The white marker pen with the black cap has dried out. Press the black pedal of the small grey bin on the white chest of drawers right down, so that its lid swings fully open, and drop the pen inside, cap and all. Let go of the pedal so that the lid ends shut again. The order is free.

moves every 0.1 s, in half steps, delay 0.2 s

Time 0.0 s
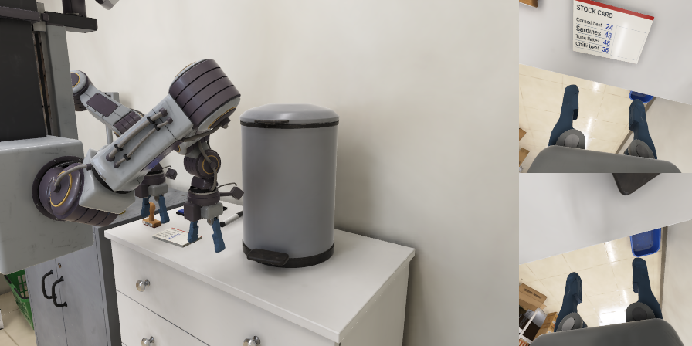C513 R469591437500600500578500438072e480508387 L429591480500600500578500438072e379506495

hold
B500497495
B502490481
B503480463
B504471446
B504465436
B504463432
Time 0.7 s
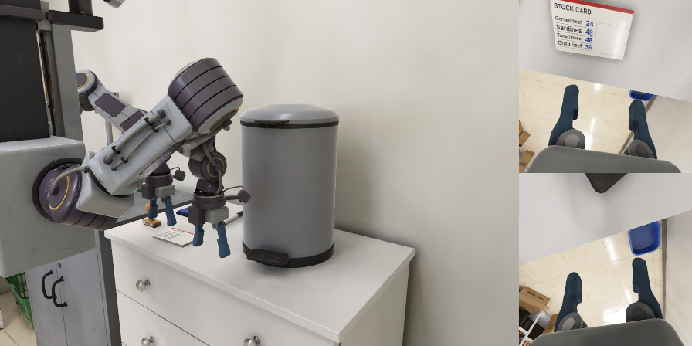C513 R475591428500600500574500433072e481508380 L437590474500600500574500433072e386506493

B503464434
B503469443
B503477457
B502488476
hold
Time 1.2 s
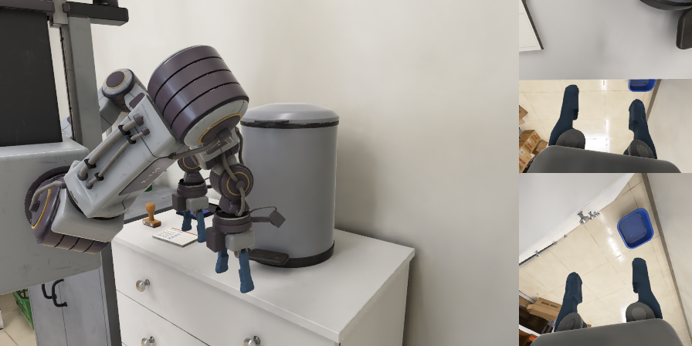C513 R489590396500600500557500418072e484508348 L462591449500600500557500418072e417506479

hold
hold
hold
hold
R506502525505492495460 L493500532502494498473
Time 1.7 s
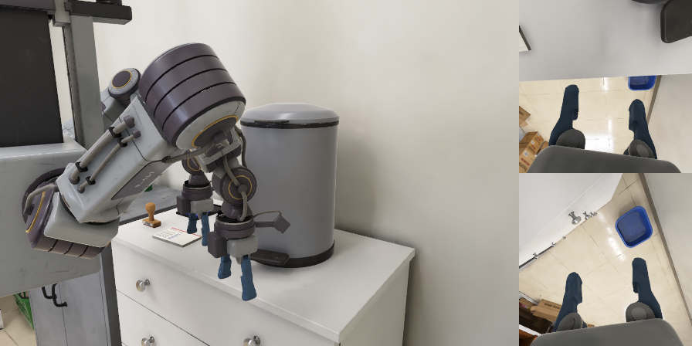C513 R489590393500600500555500417072e484508342 L464591447500600500555500417072e422506476

R515502554510482490460 L487502565505488495500
R523504585518472485460 L483502604509480492500
R528504603521468482460 L483504627511476492500
R530504613525464481460 L491504637510474490500
R530502617527462479460 L498504642510472490500
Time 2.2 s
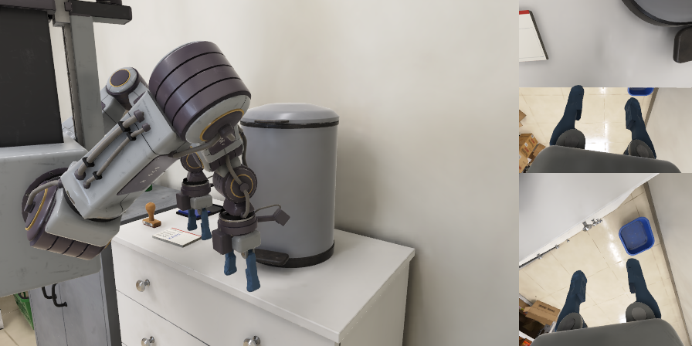C513 R492591402505600506563502423053e485507347 L462591458503600503561501421055e418505481

R531502619527462479460 L506502643510472490500
R531502619527462479500 L513502644512472490500
R531502619527462479500 L521502645512474490500
R530502617527464479500 L527504644512474490500
R529502607523466480500 L531504643512474490500
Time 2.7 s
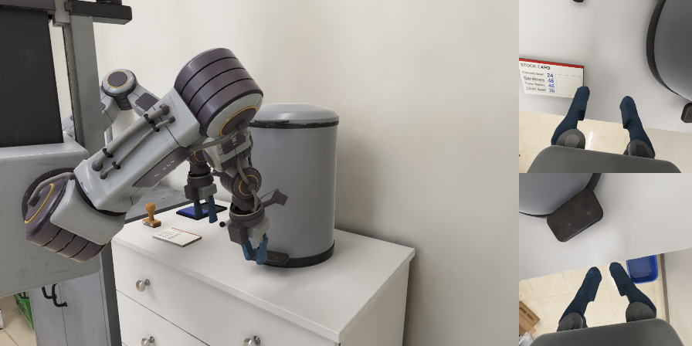C513 R498592425514595526582503443008e488507360 L463592487508599511575501434045e410505492

R524500591519472482500 L530504641513474492500
R516500560514480489500 L528502629511476492500
L525500609509480492500
L516500570
L510500535
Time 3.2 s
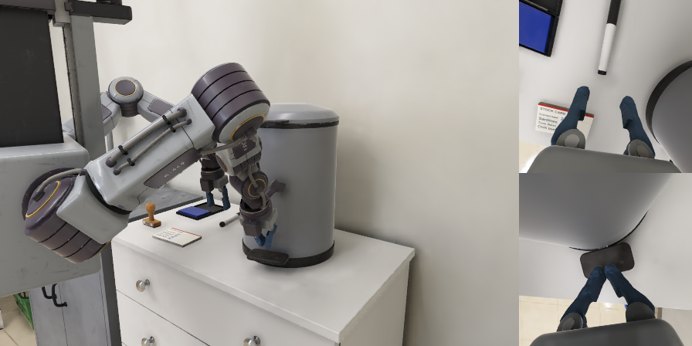C513 R503592444518589542592500461000e490511371 L469592516511597520586501449045e411510497

L504500511
hold
L500500500502500500500
hold
hold
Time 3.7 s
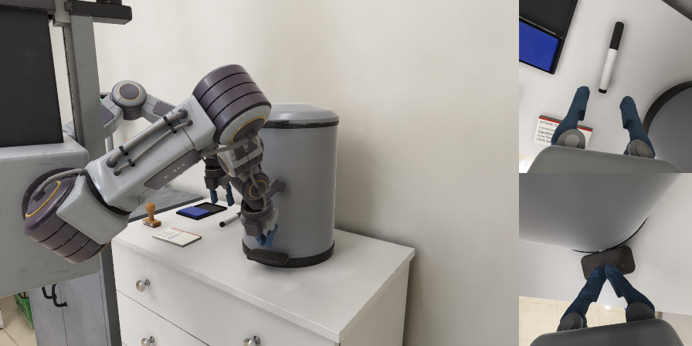C513 R503592445518588543592500462000e491511371 L470592522512597522588500452045e412512498

hold
R501510504 L505526507
R501522508 L509552517
R504528510 L512576522
R504526510e511520514 L512580524
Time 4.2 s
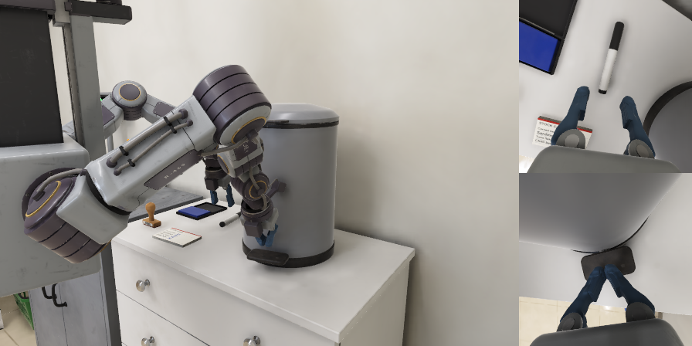C513 R503593445518588543592500462000e491511371 L470594523512597523588500452045e412512498

R503522508 L510572521
R503518506 L509556517
R501512504 L506534511
L503516506
hold
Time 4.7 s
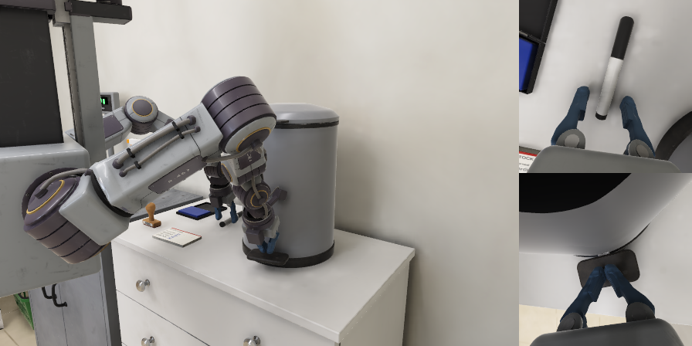C513 R504598447518588543592500462000e493515374 L473609527512597523588500452045e417522501

hold
hold
L500500500500500500460
L500500500500500500460
L500500500500500500460
L500500500500500500460
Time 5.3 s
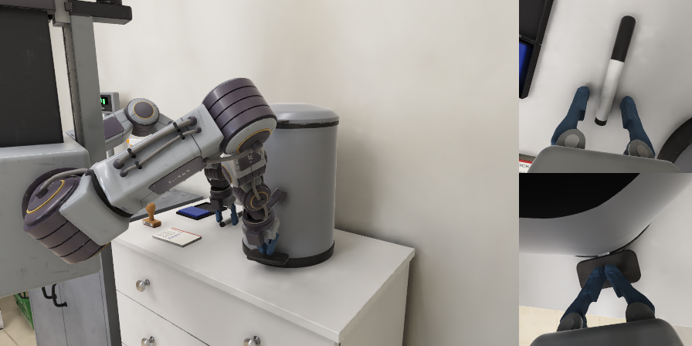C513 R504598447518588543592500462000e493515374 L473610527512597523588500452043e418524501

hold
hold
hold
hold
hold
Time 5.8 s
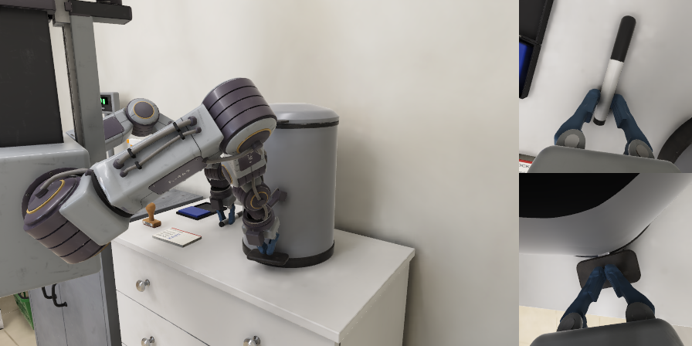C513 R504598447518588543592500462000e493515374 L473610527512597523588500452016e418524501

hold
R500502500 L500496500
R500506500 L502470498502504498500
R500512500 L501438496503510495500
R500514500 L501402492505518493500e457440499
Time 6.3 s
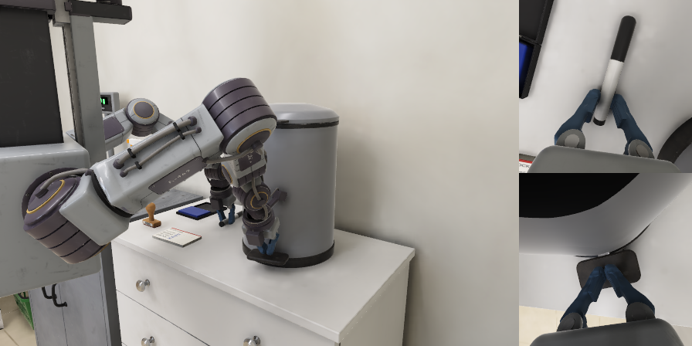C513 R504598447518588543592500462000e493515374 L473610527512597523588500452015e418524501

R500518500 L500382486505522491500
R500522500 L498370478505526491500
R500528500 L497368470505526491500
R500532500 L494366465507528491500
R500534500 L494366463507528491500
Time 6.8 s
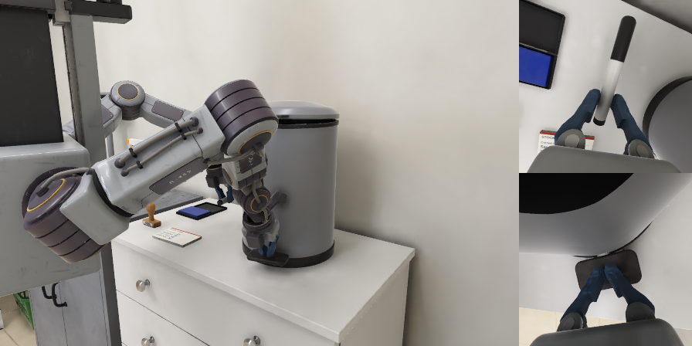C513 R504600447518588544592500462000e493516375 L473588525521595524580497441015e410512500

R500534500 L493366461507528491500
R500532500 L493368459507530491500
R500530500 L494370454506532489500
R500526500 L493370450508534488500
R500524500 L493370446508536486500
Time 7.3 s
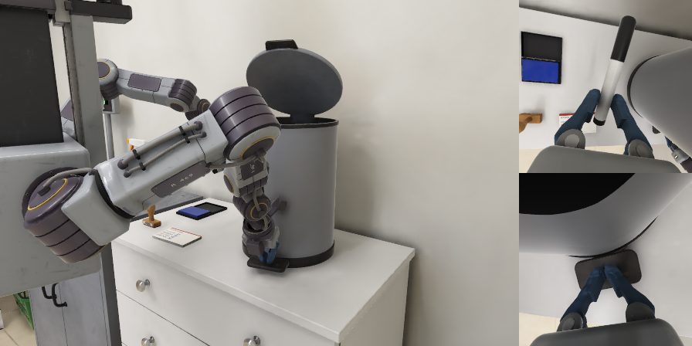C513 R504604447518588544592500462000e494518376 L472561517533592523566495425015e397498494

R500520500 L492372444508538486500
R500518500 L494372442508540486500
L496374440510542486500
L506376438509542484500
L519384434509542484500
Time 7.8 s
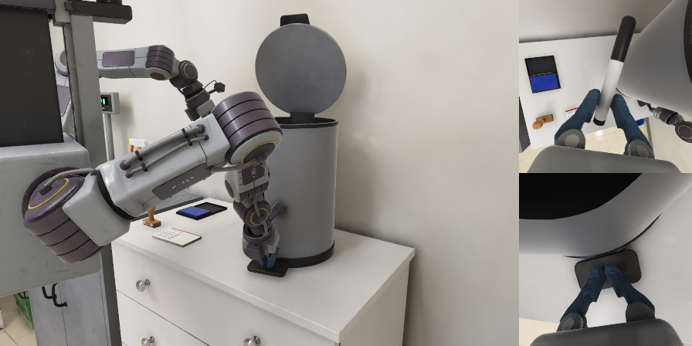C513 R504607447518588544592500462000e495520377 L471534505547587518544494410015e386490487

L549402429509540484500
L575428428508538486500
L602462432506532489500
L617488439504526489500
L624510444505520491500
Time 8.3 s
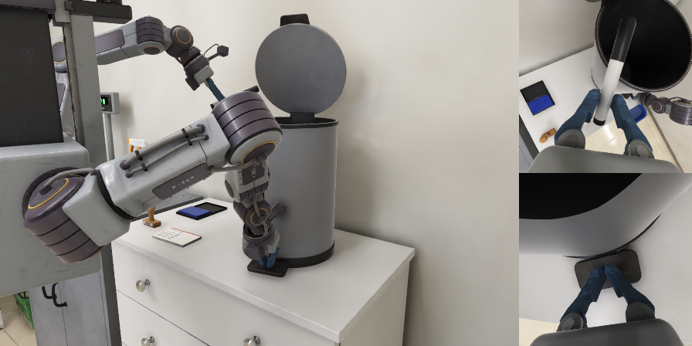C513 R504607447518588544592500462000e495520377 L479513491559580508516498401015e385487479

L625520446503516491500
L612530452503510493500
L595532461
L561526475
hold
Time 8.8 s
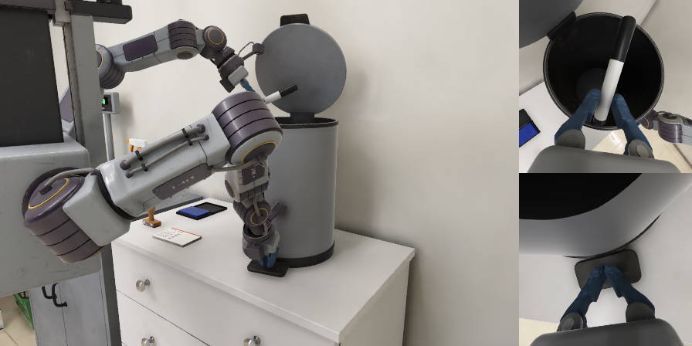C513 R504607447518588544592500462000e495520377 L503515480563577502503500400015e406492472

hold
L502502500
hold
hold
L500502500500500500530
hold
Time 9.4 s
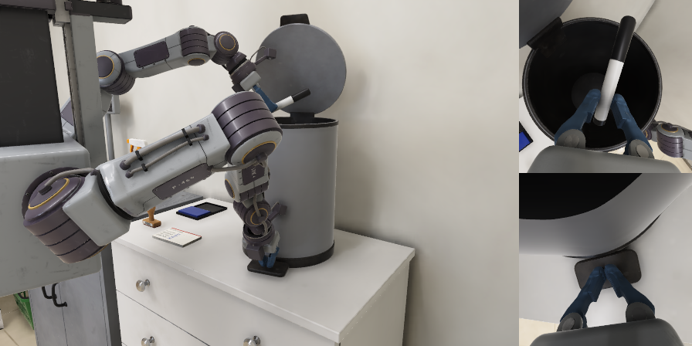C513 R504607447518588544592500462000e495520377 L509518478564577502503500400015e413496470

hold
hold
hold
hold
hold
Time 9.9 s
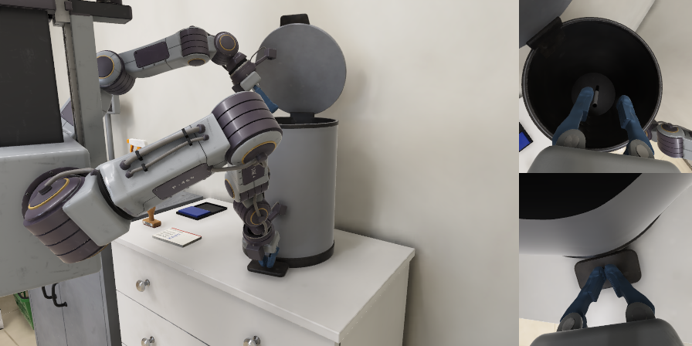C513 R504607447518588544592500462000e495520377 L509518478564577502503500400039e413496470

hold
L490494510
L472482525
L449474547
L430470565
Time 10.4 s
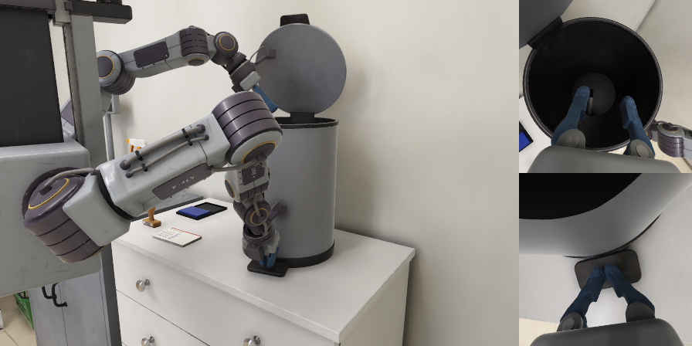C513 R504607447518588544592500462000e495520377 L508518479564577502503500400045e413496470

L416476577
L409482583
R500510500 L405490585e420490552
R500502498 L405494585
R500494498 L410498580
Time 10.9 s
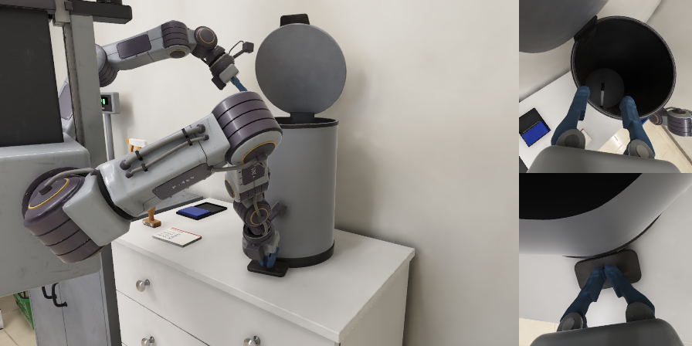C513 R504607447518588544592500462000e495520377 L493512493565576502503500400045e400491478

R500484498 L419500573
R500476500 L440500555
R500474502 L465500532
R500476502
R500478500
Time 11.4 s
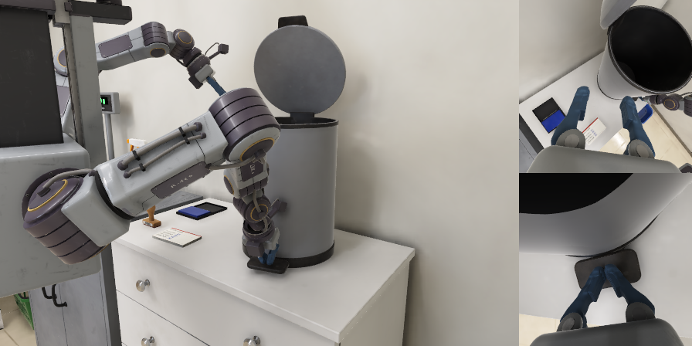C513 R504604447518588543592500462000e494518376 L476512507565576502503500400045e385490486

R500480500
R500482500
R500482500
R500480500
R500480500
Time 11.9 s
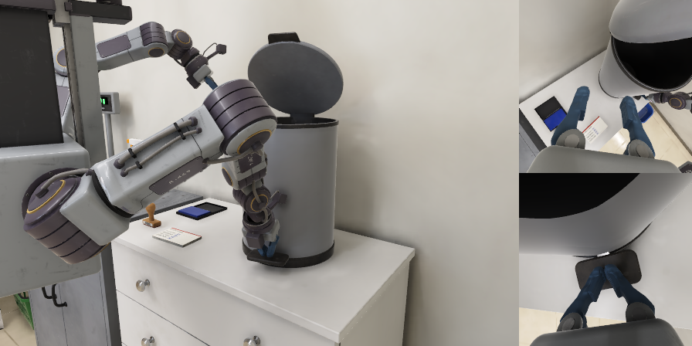C513 R504599447518588543592500462000e493516375 L475512508564577502503500400045e384490487

hold
hold
hold
hold
R496486489500500498540
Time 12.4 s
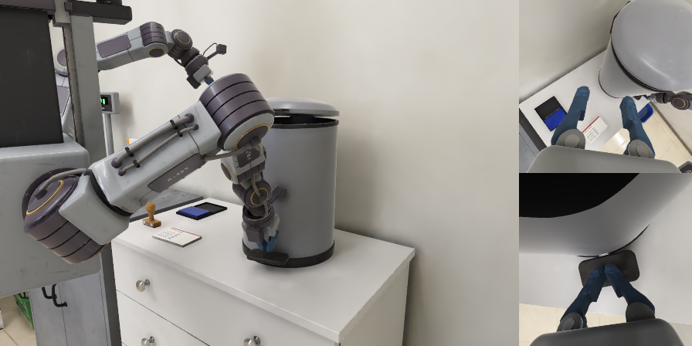C513 R504597447518588543592500462000e492514374 L475512508564577502503500400045e384490487

R489470473500500498540
R483450458500500500540
R480444453500500500540e485472436
R480444453500500500539
R483450458
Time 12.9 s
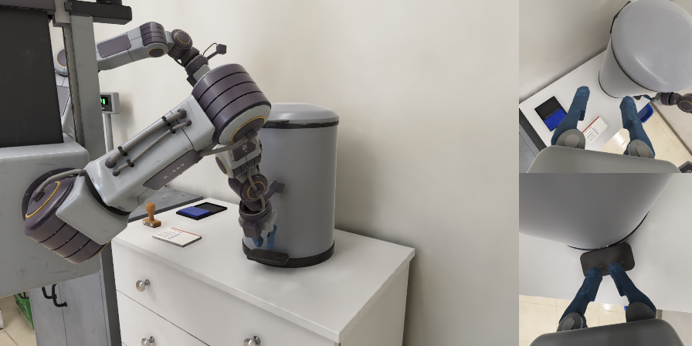C513 R502591442518588543592500462016e491511370 L475512508564577502503500400045e384490487

R489466471
hold
hold
hold
hold
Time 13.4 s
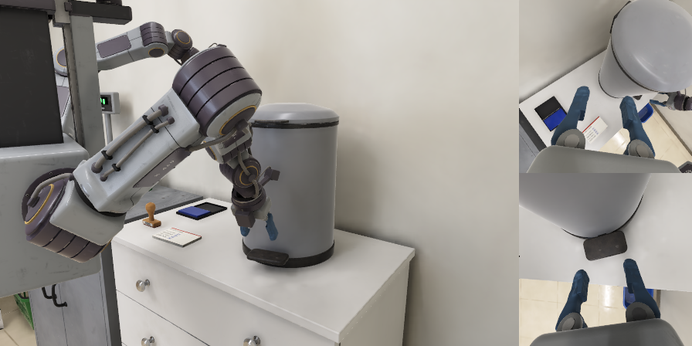C513 R499583436519588544592500462050e488507359 L475512508564577502503500400045e384490487

hold
hold
hold
hold
hold
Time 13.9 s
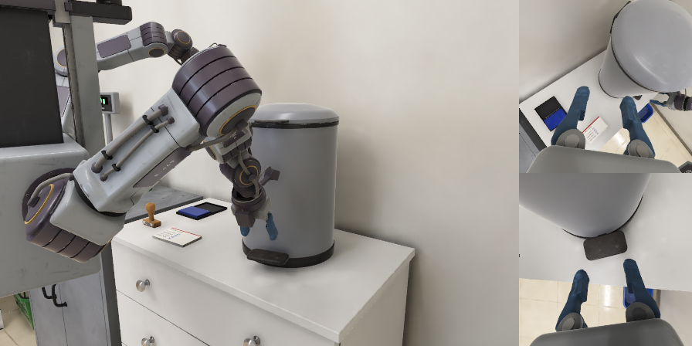C513 R499583436518588543592500462050e488507360 L475512508564577502503500400045e384490487

hold
hold
hold
hold
hold
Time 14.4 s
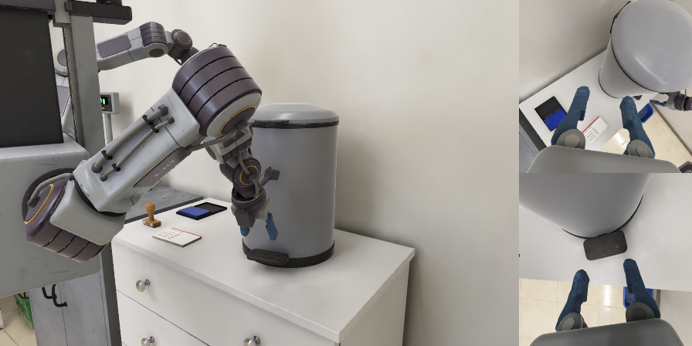C513 R499583436518588543592500462050e488507360 L475512508564577502503500400045e384490487

done
